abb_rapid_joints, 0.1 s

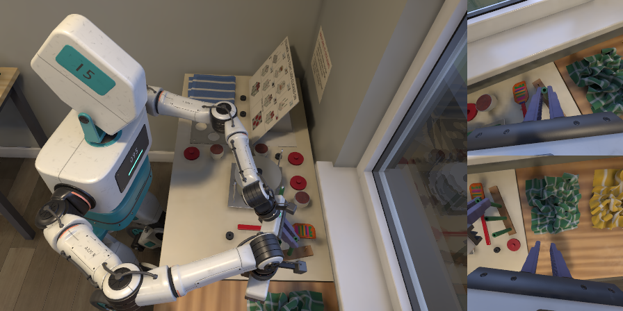R joints 108 30 -97 61 -78 99 -149, 580 -240 193, 0 0 -100, 0 -100 0, 26. L joints 93 1 -94 63 63 -72 67, 669 -26 111, 57 0 -82, -1 -100 0, 14. Torso joints 253. Base. Camera 558 -571 1172, -12 61 -78, 97 25 5
T_ROB_R: MoveAbsJ [107.7,29.5,-97.0,60.8,-77.6,99.1,-149.0], vmax, fine, tool0;
T_ROB_R: g_MoveTo 26.1;
T_ROB_L: MoveAbsJ [93.1,1.3,-93.9,62.8,62.9,-72.3,66.6], vmax, fine, tool0;
T_ROB_L: g_MoveTo 14.1;
Set_torso [253.0];
Set_base [0.0,0.0,0.0];

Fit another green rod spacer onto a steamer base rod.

T_ROB_L: MoveAbsJ [96.1,1.3,-91.2,62.2,64.9,-75.3,64.2], vmax, fine, tool0;
T_ROB_L: g_MoveTo 0.0;
Set_base [0.1,0.2,0.0];
